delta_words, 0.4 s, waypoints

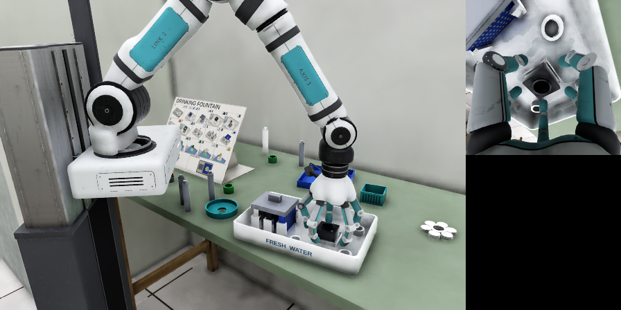R 216 470 742, -2 100 1, 85 3 -53, 88, tips 0 -53 147, 49 -16 146, 29 42 146, -30 42 146, -49 -16 146. Base. Camera 506, -1 34 94, 100 4 0

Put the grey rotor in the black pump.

R up 17 close 3t500504500i498500500m499498500r501498500l503501500 B500500500
